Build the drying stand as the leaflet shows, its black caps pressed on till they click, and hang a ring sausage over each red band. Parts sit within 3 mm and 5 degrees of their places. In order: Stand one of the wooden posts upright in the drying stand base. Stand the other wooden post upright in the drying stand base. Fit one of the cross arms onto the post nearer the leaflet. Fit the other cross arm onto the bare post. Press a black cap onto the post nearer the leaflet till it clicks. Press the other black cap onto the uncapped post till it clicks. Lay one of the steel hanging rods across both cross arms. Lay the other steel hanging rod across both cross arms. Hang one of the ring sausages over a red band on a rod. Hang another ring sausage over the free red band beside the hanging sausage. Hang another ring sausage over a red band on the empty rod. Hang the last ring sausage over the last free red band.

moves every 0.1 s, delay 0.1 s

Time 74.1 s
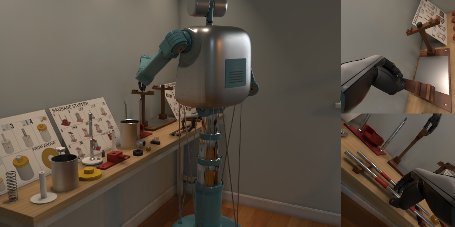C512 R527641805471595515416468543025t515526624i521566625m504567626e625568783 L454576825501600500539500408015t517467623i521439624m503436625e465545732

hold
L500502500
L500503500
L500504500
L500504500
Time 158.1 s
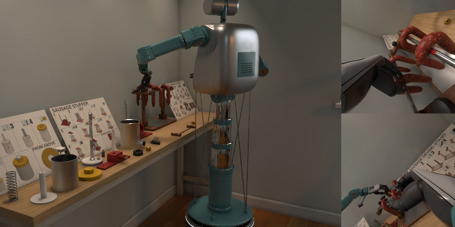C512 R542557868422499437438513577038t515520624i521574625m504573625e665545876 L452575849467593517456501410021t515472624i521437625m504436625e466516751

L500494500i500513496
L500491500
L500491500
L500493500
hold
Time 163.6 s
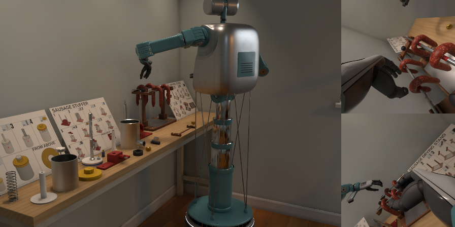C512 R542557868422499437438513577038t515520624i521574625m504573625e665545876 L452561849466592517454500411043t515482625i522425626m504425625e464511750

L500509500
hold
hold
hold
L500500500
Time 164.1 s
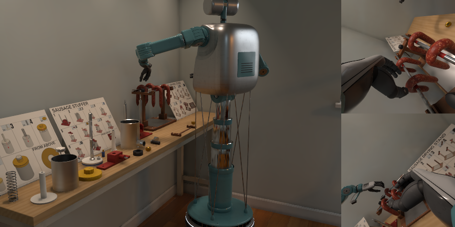C512 R542557868422499437438513577038t515520624i521574625m504573625e665545876 L452563849465592518454499411043t515482625i522425626m504425625e464512750

hold
hold
L500507500
L500514500
L501521500
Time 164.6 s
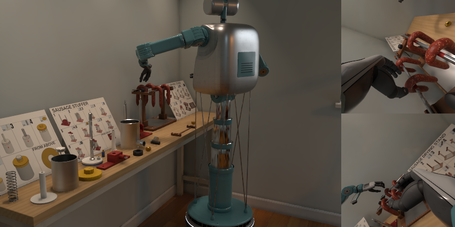C512 R542557868422499437438513577038t515520624i521574625m504573625e665545876 L452565849465592518454499411043t515482625i522425626m504425625e464512750

L500524500
L500521499
L500515500500500500500
L500508500
hold
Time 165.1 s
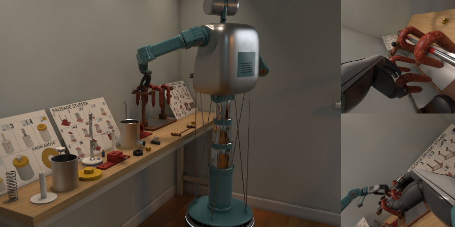C512 R542557868422499437438513577038t515520624i521574625m504573625e665545876 L452575849465592517454499411043t515482625i522425626m504425625e466517751

hold
Lt500496500i499504500m500503500
Lt500494500i499506500m500505500
Lt500494500i500506500m500505500
L500500500t500495500i500506500m500505500
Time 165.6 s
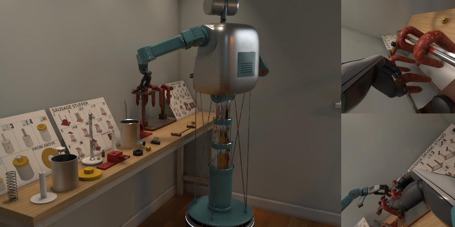C512 R542557868422499437438513577038t515520624i521574625m504573625e665545876 L452575849465592517454499411033t515477625i521430626m504429625e466517751

Lt500495500i500506500m500505500
Lt500495500i500506500m500505500
Lt500495500i500507500m500505500
Lt501500500i500502500m500505500
Lt500498499i500503499m500501500
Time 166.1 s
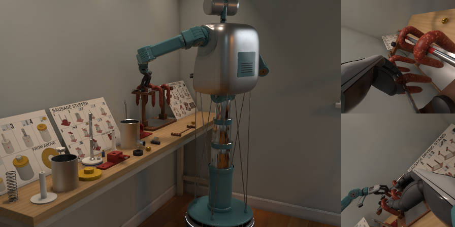C512 R542557868422499437438513577038t515520624i521574625m504573625e665545876 L452575849465592517454499411023t515474625i521436626m504435626e466517751

Lt501491498i500506498m500501499
Lt501484496i500510497m500502498
Lt502482495i499511496m500504498
Li499512496m500505498
hold
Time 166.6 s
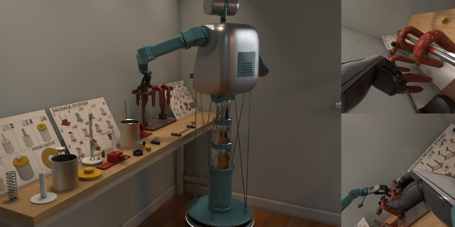C512 R542557868422499437438513577038t515520624i521574625m504573625e665545876 L452575849465592517454499411020t515471624i521437626m504435625e466517751

hold
hold
L500499501500499498500
L500499501500499497500
L499499501500499498500
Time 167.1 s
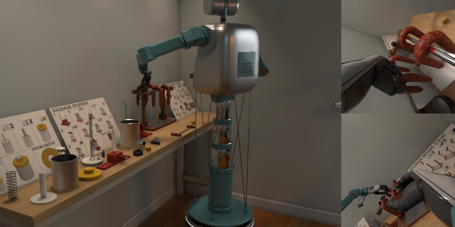C512 R542557868422499437438513577038t515520624i521574625m504573625e665545876 L452575849467593517455500411020t515471624i521437626m504436625e466517751

L500499501500498498500
hold
hold
hold
Lt501492498i500506498m500502499
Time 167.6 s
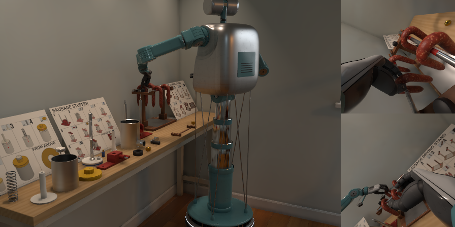C512 R542557868422499437438513577038t515520624i521574625m504573625e665545876 L452575850468593516457501410020t515471624i521437626m504436625e466517752

Lt500499500i500501500m500501500
Lt500501500i500499500m500499500
Lt500501500i500498500m500498500
Lt500501500i500498500m500497500
Lt500502500i500497500m500497500
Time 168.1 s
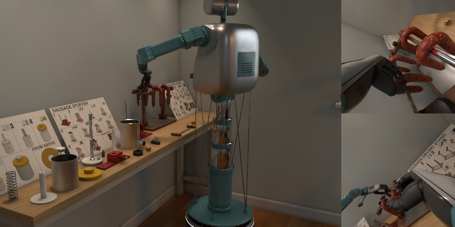C512 R542557868422499437438513577038t515520624i521574625m504573625e665545876 L452575850468593516457501410025t515474625i521434626m504433625e466517752

Lt500509500i500491500m500492500
Li500491500
Lt500506500m500494500
hold
hold
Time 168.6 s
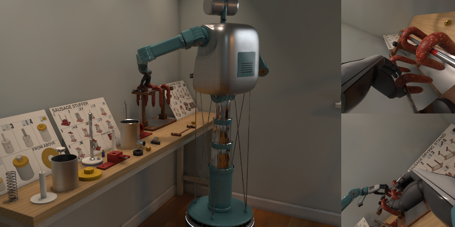C512 R542557868422499437438513577038t515520624i521574625m504573625e665545876 L452575850468593516457501410042t514482625i521425626m504425625e466517752

hold
L501495499
L505485497
L509472495e496484491
L514460492501500499500e496481487
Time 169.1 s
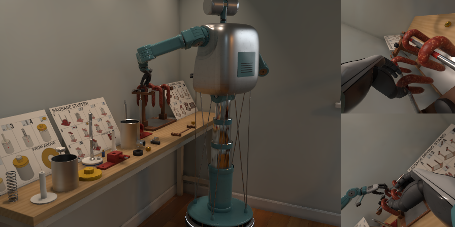C512 R542557868422499437438513577038t515520624i521574625m504573625e665545876 L454569849468593517457501410043t514482625i521425626m504425625e465514750

L516453490e497480485
L517453489502500498500
L515459490503500497500
L512470492503500497500
L507483495
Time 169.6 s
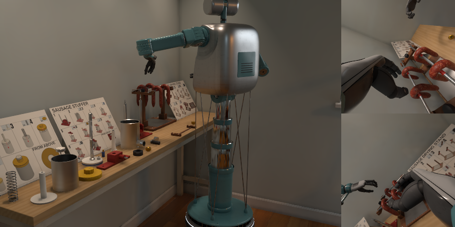C512 R542557868422499437438513577038t515520624i521574625m504573625e665545877 L462547843471594520457506410043t514482625i521425626m504425625e464505742

L503493498501500499500
hold
hold
L499500500
hold
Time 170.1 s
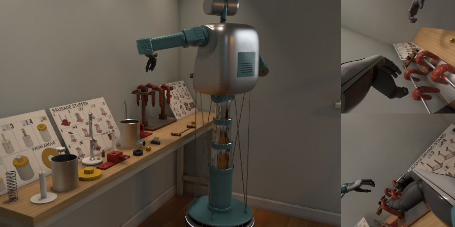C512 R542557868422499437438513577038t515520624i521574625m504573625e665545877 L463545843472594521457508410043t514482625i521425626m504425625e464504741

hold
hold
hold
hold
hold
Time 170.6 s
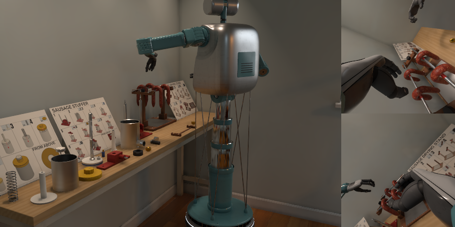C512 R542557868422499437438513577038t515520624i521574625m504573625e665545876 L463545843472594521457508410043t514482625i521425626m504425625e464504741

hold
hold
hold
hold
hold
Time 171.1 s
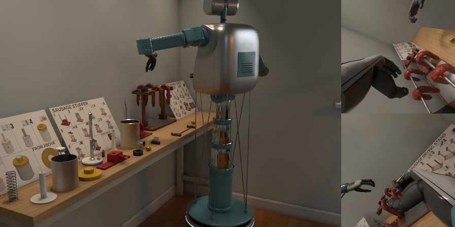C512 R542557868422499437438513577038t515520624i521574625m504573625e665545876 L463545843472594521457508410043t514482625i521425626m504425625e464504741

hold
hold
hold
hold
hold
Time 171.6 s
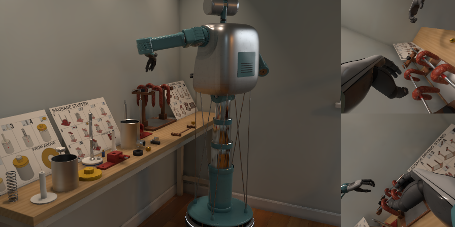C512 R542557868422499437438513577038t515520624i521574625m504573625e665545876 L463545843472594521457508410043t514482625i521425626m504425625e464504741

done
